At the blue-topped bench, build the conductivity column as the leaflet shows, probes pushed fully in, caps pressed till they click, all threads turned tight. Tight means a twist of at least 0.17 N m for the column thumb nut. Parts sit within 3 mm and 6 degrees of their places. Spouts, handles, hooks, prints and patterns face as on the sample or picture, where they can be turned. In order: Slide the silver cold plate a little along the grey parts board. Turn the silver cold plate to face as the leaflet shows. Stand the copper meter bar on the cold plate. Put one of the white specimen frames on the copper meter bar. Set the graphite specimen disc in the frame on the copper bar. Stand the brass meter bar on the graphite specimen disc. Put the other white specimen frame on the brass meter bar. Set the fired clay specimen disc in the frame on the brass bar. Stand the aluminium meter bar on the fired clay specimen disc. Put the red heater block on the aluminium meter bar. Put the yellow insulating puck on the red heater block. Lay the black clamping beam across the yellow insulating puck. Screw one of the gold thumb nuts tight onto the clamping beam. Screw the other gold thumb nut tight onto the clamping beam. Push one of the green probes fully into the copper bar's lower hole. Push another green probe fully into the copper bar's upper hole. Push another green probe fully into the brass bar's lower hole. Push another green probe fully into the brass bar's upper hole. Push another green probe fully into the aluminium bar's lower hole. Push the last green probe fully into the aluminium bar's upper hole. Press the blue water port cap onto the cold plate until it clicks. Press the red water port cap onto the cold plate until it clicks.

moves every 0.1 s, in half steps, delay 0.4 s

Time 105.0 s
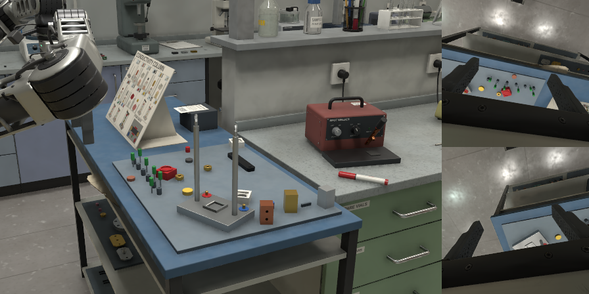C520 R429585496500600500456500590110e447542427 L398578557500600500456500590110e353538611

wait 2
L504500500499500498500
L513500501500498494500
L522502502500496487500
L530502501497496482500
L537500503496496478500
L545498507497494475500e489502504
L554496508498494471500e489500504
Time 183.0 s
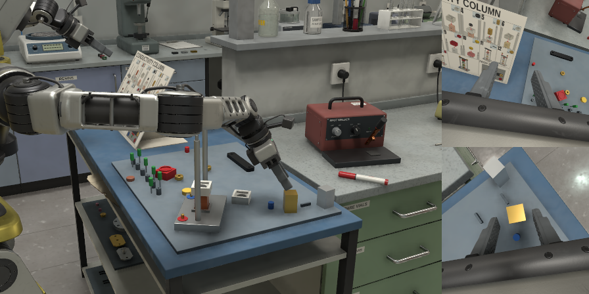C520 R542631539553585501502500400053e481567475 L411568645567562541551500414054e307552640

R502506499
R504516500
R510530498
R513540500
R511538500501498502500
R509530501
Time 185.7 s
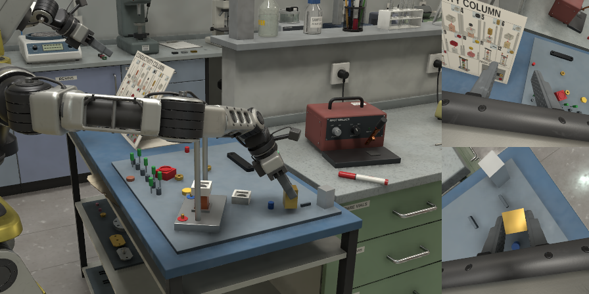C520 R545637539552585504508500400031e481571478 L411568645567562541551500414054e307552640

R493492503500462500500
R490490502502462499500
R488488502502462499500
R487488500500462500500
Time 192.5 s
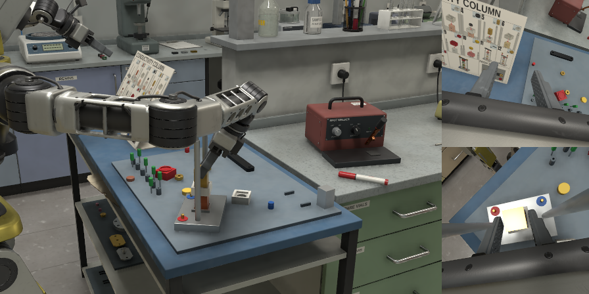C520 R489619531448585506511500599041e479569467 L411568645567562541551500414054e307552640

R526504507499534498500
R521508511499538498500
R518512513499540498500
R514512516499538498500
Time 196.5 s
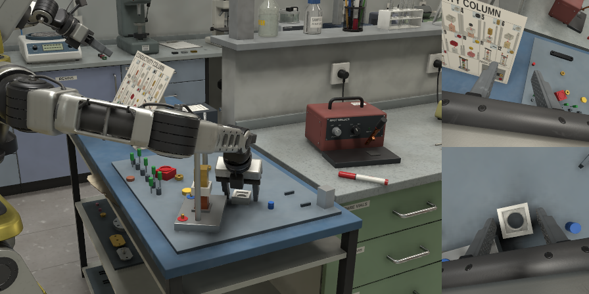C520 R514647553510589544598499480065e479574468 L411568645567562541551500414054e307551640

hold
R500500500500500500494
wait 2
R500494500
R500486500
R501468497500504500500
R504450494500508500500
R507430489500512500500
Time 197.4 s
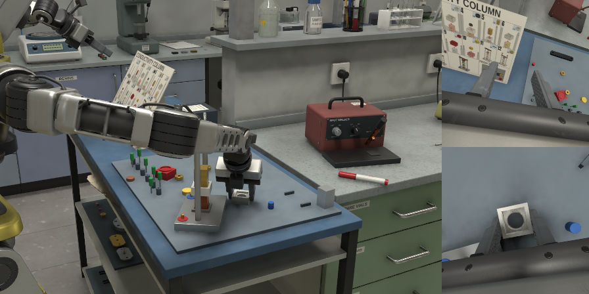C520 R514647553510589544598499480044e479574468 L411568645567562541551500414054e307551640

R507414485503518501500
R505402479502526499500
R504398475500532500500e488464473 Le499500498
R500400477500534500500
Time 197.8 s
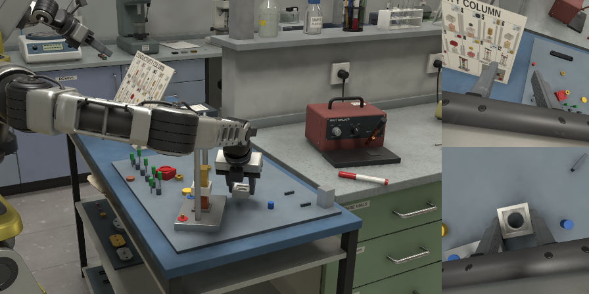C520 R514641553511589543597499477044e479572466 L411568645567562541551500414054e307551640

R495406474500534500500
R488414474500536500500
R482420475500538500500
R476430477498536501500
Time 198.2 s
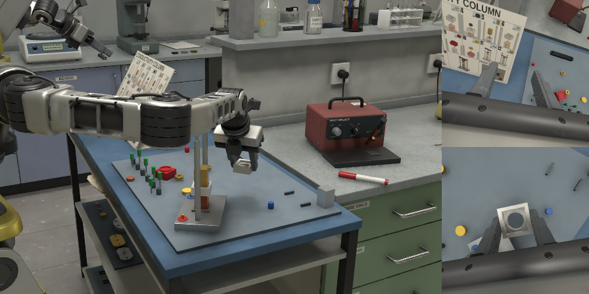C520 R516621548519589542591500459044e476566460 L411569645567562541551500414054e307551640

R472442476498536501500
R466452478501538502500
R462462478500538500500
R458474479500536500500
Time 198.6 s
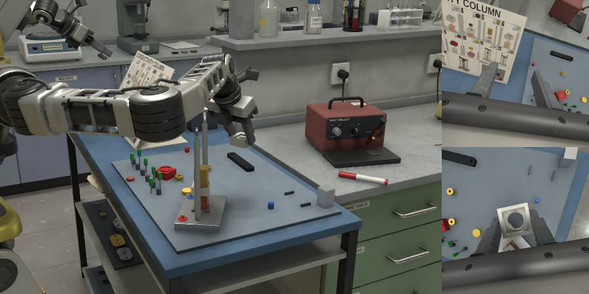C520 R513602543529589536577500437044e474561455 L411568645567562541551500414054e307551640

R456484480500536500500
R455496483498538501500e501486504
R452508486501538502500e503488507
R450524487501536502500e503492509
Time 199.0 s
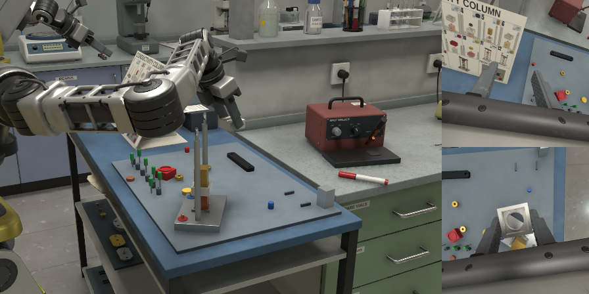C520 R506591538538589526557500418044e473558454 L411568645567562541551500414054e307551640

R451536488499536503500
R452548492498538501500
R454558496500538500500
R456560497500534500500
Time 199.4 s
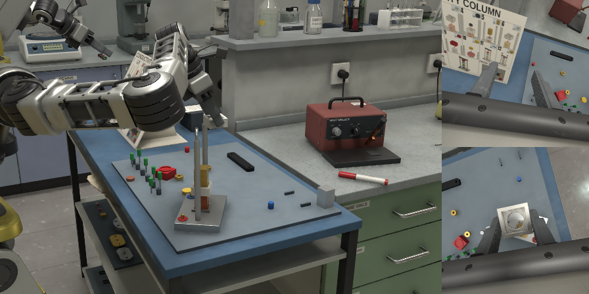C520 R496590534543589515532500405044e473556455 L411568645567562541551500414054e307551640

R463556499500528500500
R474544499500520500500
R483528500501512502500
R492512501501506502500
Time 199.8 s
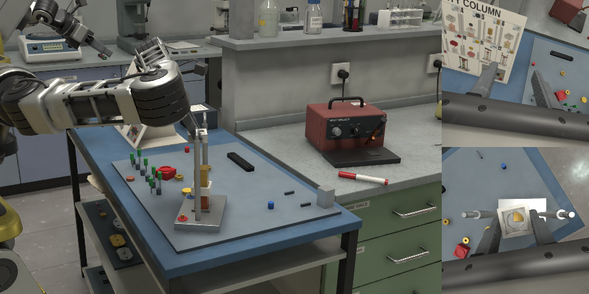C520 R486600532546589502506500400044e475556460 L411569645567562541551500414054e307551640

R498504501
hold
hold
R508500499
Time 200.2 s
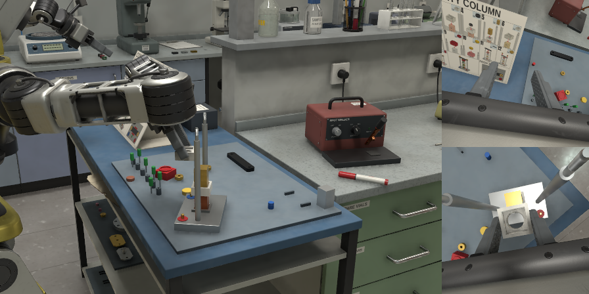C520 R480609532545589495490500401044e478558466 L411569645567562541551500414054e307551640

R516504498
R531508497
R539510496
R537514497
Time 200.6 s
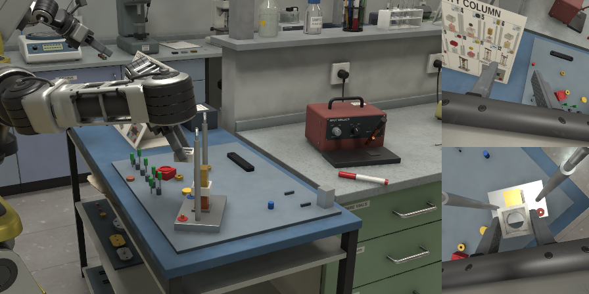C520 R480610532545589495489500401044e478558466 L411568645567562541551500414054e307551640

R528516496
R516516498
R504518500
R501514502
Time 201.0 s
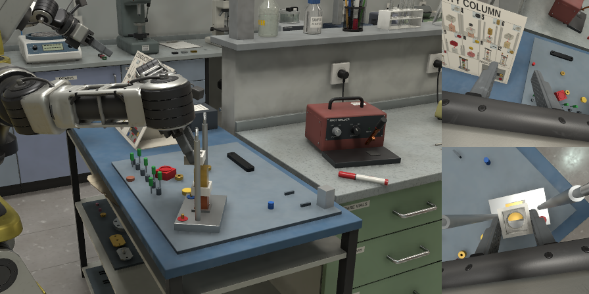C520 R487611531545589495489500401044e477559464 L411568645567562541551500414054e307551640

R500508500
hold
hold
R500500500
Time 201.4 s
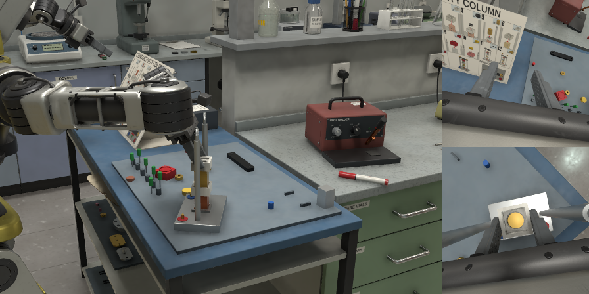C520 R489615531545589495489500401044e477561463 L411568645567562541551500414054e307551640

hold
R500500500500502500510
hold
hold
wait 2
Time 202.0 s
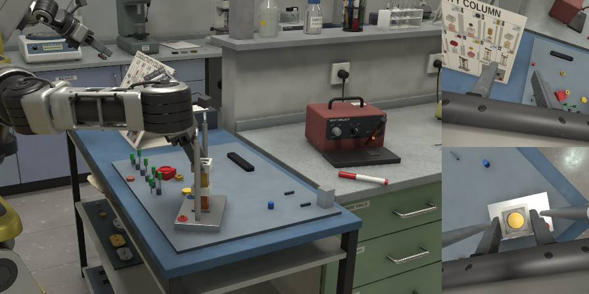C520 R490616531545589495489500401044e477561463 L411568645567562541551500414054e307551640

R498496501
R492490501
R480482503e501488504
R464478507e503480514
R448484520
R433494533500502500500
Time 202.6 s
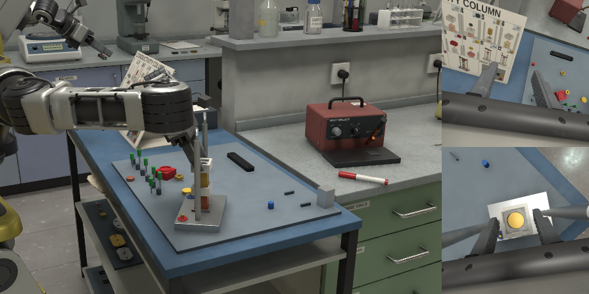C520 R489616531545589494488500401054e477561463 L411568645567562541551500414054e307551640

R427510551501504502500
R426524564499504503500
R427532572499504503500
R428536576501502502486e498502627
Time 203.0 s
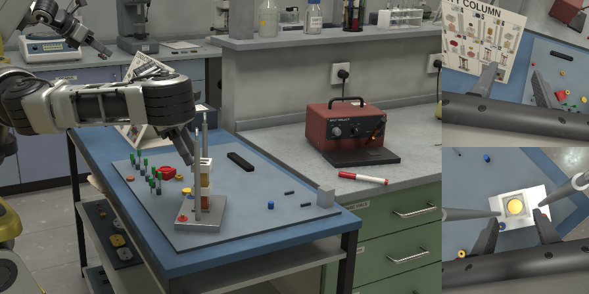C520 R482612533545589495488500401054e478558467 L411568645567562541551500414054e307551640

R431538577e487510625
R431538577501498497500e479518621
R432540576500496496500
R435540578500494496500
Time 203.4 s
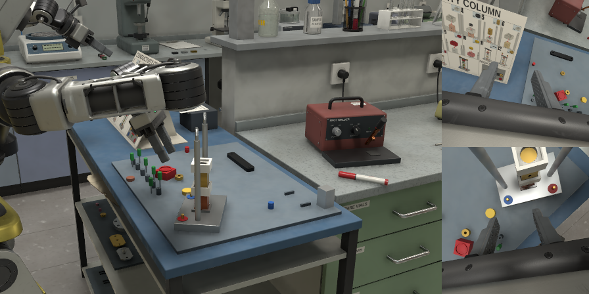C520 R466616545544590493485499401054e482557490 L411568645567562541551500414054e307551640

R436540579500494496500
R438538579500494494500
R444536572499492492500
R453530562499492492500
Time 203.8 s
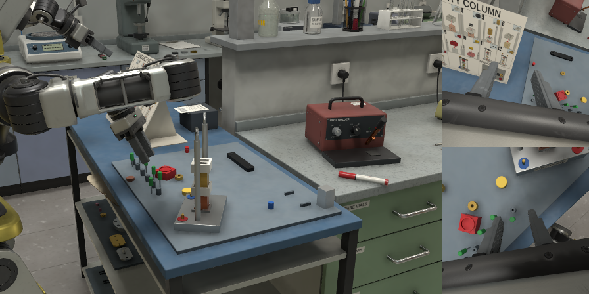C520 R451624562545589493486500401040e477561516 L411568645567562541551500414054e307551640

R467520544500494494500
R480512527501496497500
R492506512502498499500
hold
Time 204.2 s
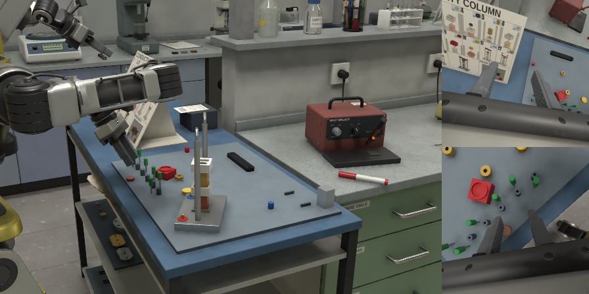C520 R438633578550586495491499400040e465567537 L411569645567562541551500414054e307551640

hold
R504508500
R509518501
R513532500
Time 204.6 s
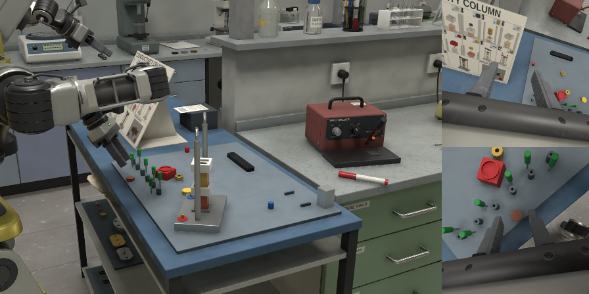C520 R433636585553585496493499400040e458570544 L411568645567562541551500414054e307551640

R515540499
R513538500
R511530500
R506520500
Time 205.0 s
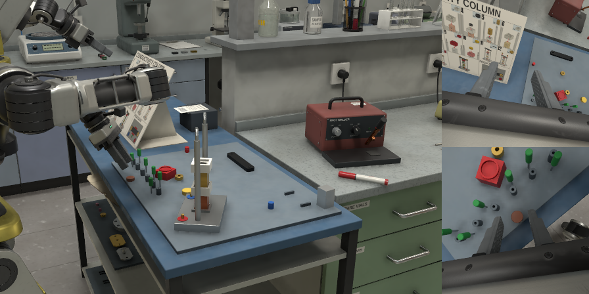C520 R434638585553585496494500400040e459571544 L411568645567562541551500414054e307551640

R504512499
hold
hold
R500500500502500499480
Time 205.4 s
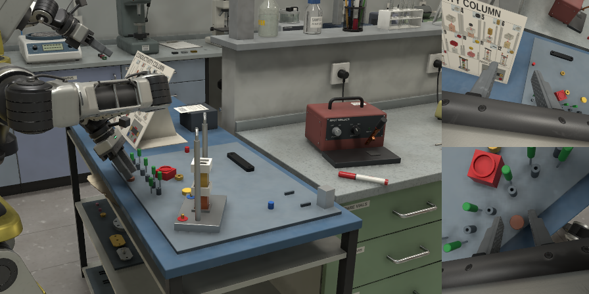C520 R437646585553585496494500400040e459574543 L411568645567562541551500414054e307551640

hold
hold
hold
hold
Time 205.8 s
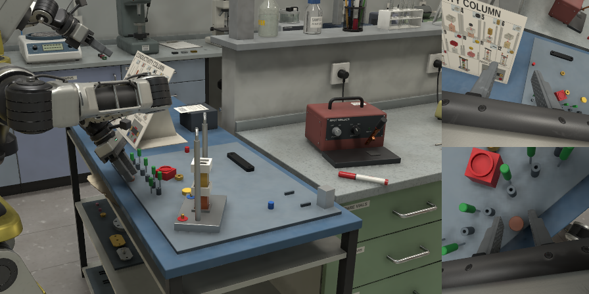C520 R437647585553585496494500400040e459575543 L411568645567562541551500414054e307551640

R500500500500500500496
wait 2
R498494501
R500488500
R506476493
R516466486e518470485
R529456470498502501500
R541452455
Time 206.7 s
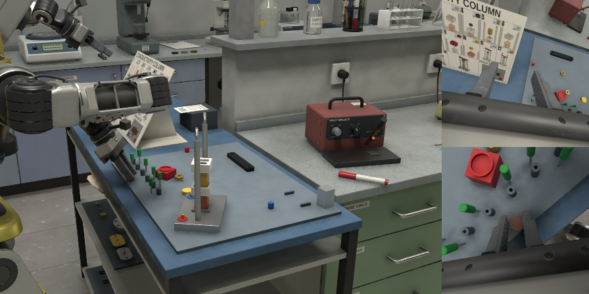C520 R437647585553585497493501400023e459575543 L411568645567562541551500414054e307551640

R551452443500504500500
R558452433500504500500
R561454430498504501500
R563456429498504501500
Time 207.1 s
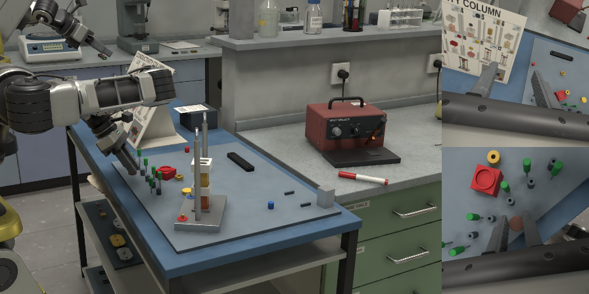C520 R440640582553585497493500400023e463570539 L411568645567562541551500414054e307551640

R561456428
R560458426499504498500
R560458426499504498500e520470394
R562458426498504501500e510470390
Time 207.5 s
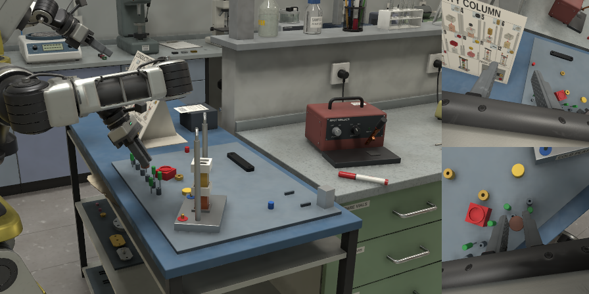C520 R452629568552585496491500400023e474562523 L411568645567562540551500414054e307551640

R560458426
R559460429
R553462435499500498500
R546468445
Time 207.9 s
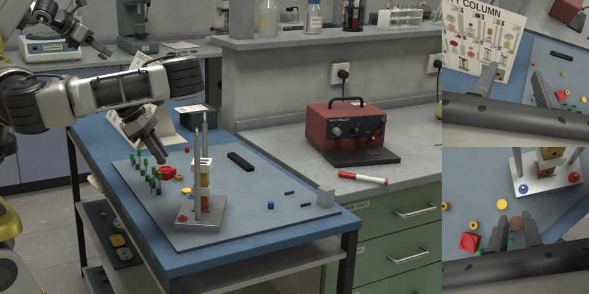C520 R465620553552585494489500401023e480556501 L411569645567562540551500414054e307551640

R532476460499498498500
R521486475
R509494490
hold
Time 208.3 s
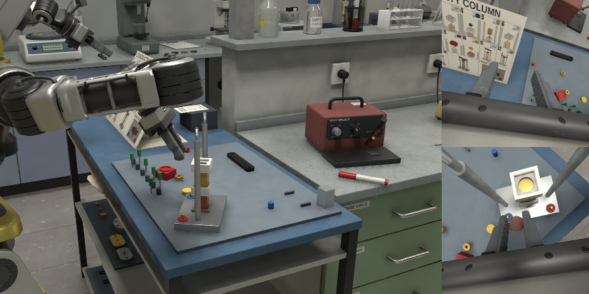C520 R478611537552585494488500401023e480553477 L411568645567562540551500414054e307551640

R500500500
hold
R502500499
R506500500
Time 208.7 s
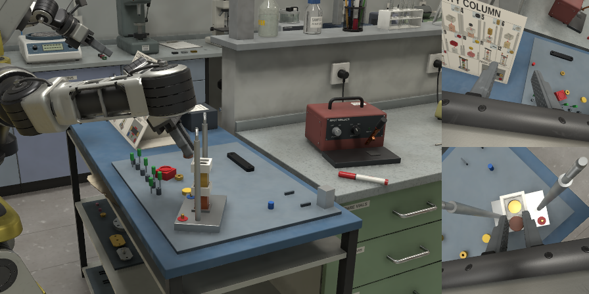C520 R483608531552585494489500401023e478554467 L411568645567562541551500414054e307551640

R515500499
R526500497
R535500496502500499500
R531504497
R523510498
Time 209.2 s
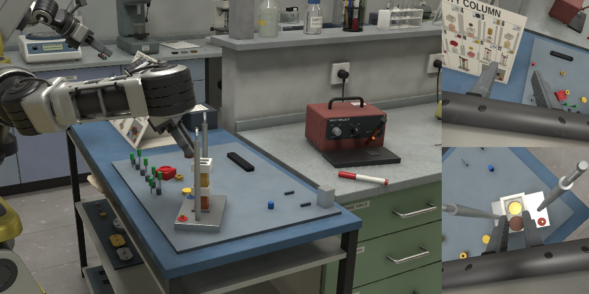C520 R484608531553585494489500401023e478554467 L411568645567562541551500414054e307551640

R510514498
R502516499
R500512500
R500508500
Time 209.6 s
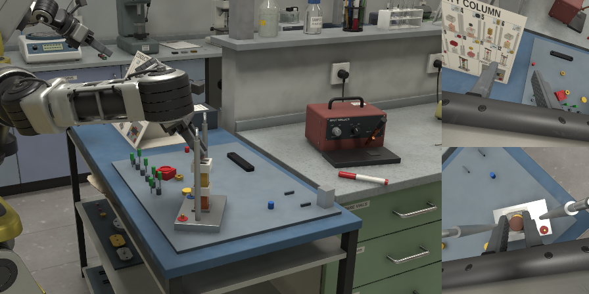C520 R490608531553585494489501401023e477556464 L411568645567562541551500414054e307551640

hold
hold
hold
R500500500500500500511
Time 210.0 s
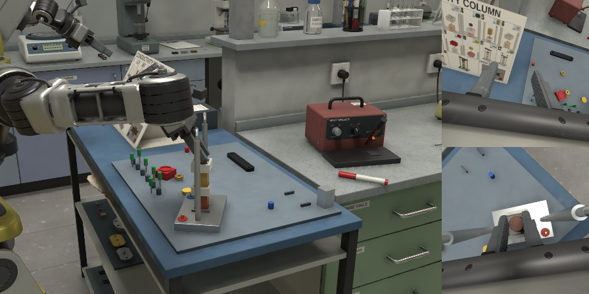C520 R491611530553585494489500401023e477557463 L411568645567562541551500414054e307551640

hold
hold
hold
R498496501
R496490501
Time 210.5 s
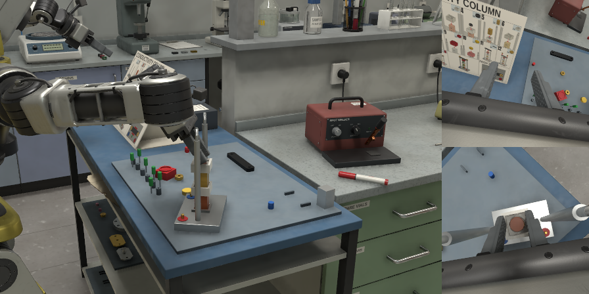C520 R491611530553585494489500401034e477557463 L411568645567562541551500414054e307551640

R486486503e500486506
R471484502
R465484503
R467492504498500501500
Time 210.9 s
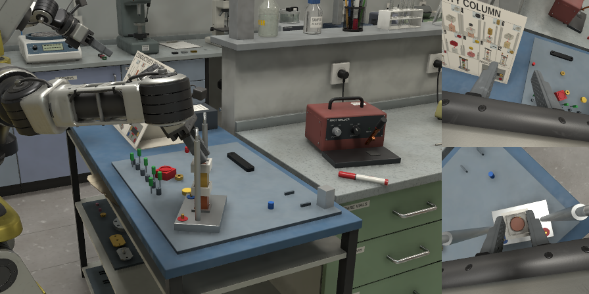C520 R491611530553585494489501401034e477557463 L411568645567562541551500414054e307551640

R478498504
hold
hold
hold
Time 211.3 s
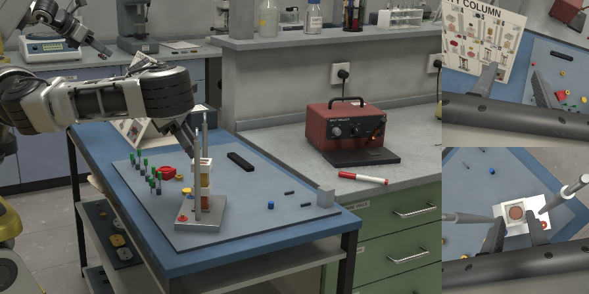C520 R485608531553585494489501401034e477555465 L411568645567562541551500414054e307551640

R504490499
R508476499
R518454497501498502500
R529436498501494502500
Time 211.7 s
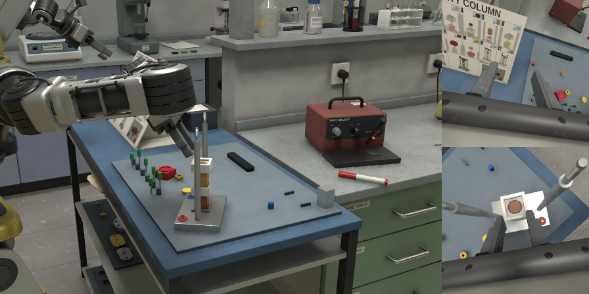C520 R483608531553585494489500401034e478554467 L411568645567562541551500414054e307551640

R542424499501490502500
R556422501500484504500
R572434505500478504500e489490481
R584452509501474502500e492496484
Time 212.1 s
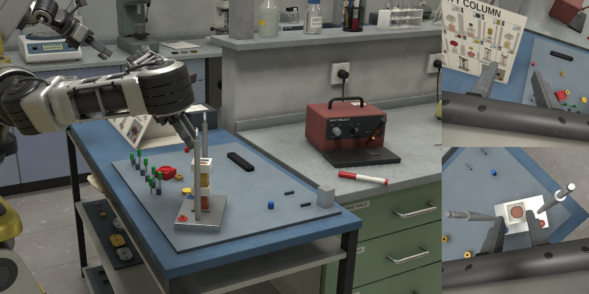C520 R486601531552585495490500401034e477553465 L411569645567562541551500414054e307551640

R594478512500472500500e497504491
R599504512500470500519
R596530511499470498500
R593548510501474497500
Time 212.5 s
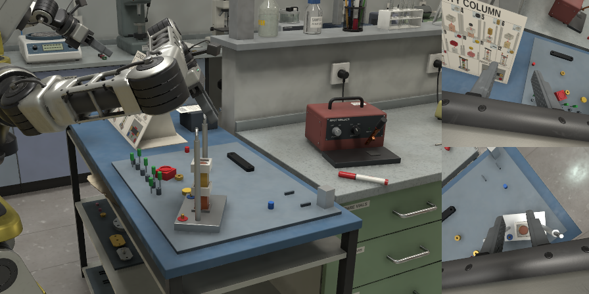C520 R499586532550587501503500400034e474550460 L411569645567562541551500414054e307551640

R586562508501478497500
R582570508500480496500
R576576510500482496500
R574580511501484497500
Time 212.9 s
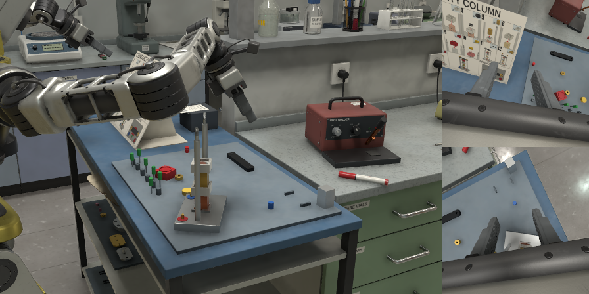C520 R519587534548587512524500403053e474553459 L411568645567562541551500414054e307551640

R571582514501486497500e514516531
R570582517501486497500
R570580521501486497500
R567580526501486497500
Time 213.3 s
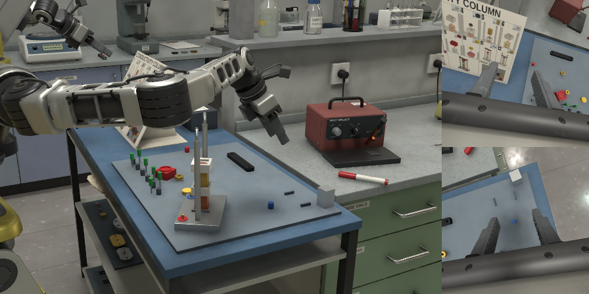C520 R537602536548586519537500407053e476558462 L411568645567562541551500414054e307551640

R562570528501488497500
R553560527500488500500
R536542523500490500500
R521528516
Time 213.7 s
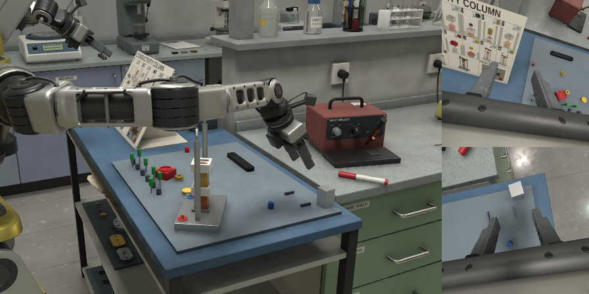C520 R553619540546585524546500411053e480562470 L411568645567562541551500414054e307551640

R510514509
R503506503500498500500
hold
hold
